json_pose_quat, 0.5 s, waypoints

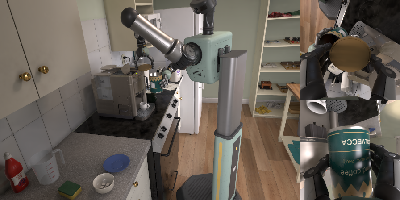R 439 69 261, 11 91 -41, -99 12 0, 92, tips 0 -56 145, 23 53 147, 0 54 146, -23 52 147. L 475 141 410, 5 -12 -99, 66 75 -6, 101, tips 0 61 145, 23 -53 147, 0 -58 147, -23 -55 147. Base. Camera -552 1174 790, 64 -65 -41, -74 -67 -9
{"right": {"position": [0.439, 0.069, 0.261], "rotation": [0.408, -0.558, 0.626, 0.360], "gripper": 0.092, "thumb": [0.000, -0.056, 0.145], "index": [0.023, 0.053, 0.147], "middle": [0.000, 0.054, 0.146], "ring": [-0.023, 0.052, 0.147]}, "left": {"position": [0.475, 0.141, 0.410], "rotation": [0.046, 0.352, 0.934, -0.048], "gripper": 0.101, "thumb": [0.000, 0.061, 0.145], "index": [0.023, -0.053, 0.147], "middle": [0.000, -0.058, 0.147], "ring": [-0.023, -0.055, 0.147]}, "base": [0.000, 0.000, 0.000]}

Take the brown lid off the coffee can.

{"right": {"position": [0.439, 0.068, 0.262], "gripper": 0.077, "thumb": [0.000, -0.017, 0.140], "index": [0.023, 0.031, 0.146], "middle": [0.000, 0.032, 0.146], "ring": [-0.023, 0.029, 0.146]}, "left": {"position": [0.455, 0.102, 0.402], "rotation": [0.031, 0.631, 0.775, -0.017], "gripper": 0.086, "thumb": [0.000, 0.024, 0.144], "index": [0.023, -0.037, 0.148], "middle": [0.000, -0.032, 0.148], "ring": [-0.023, -0.037, 0.147]}}
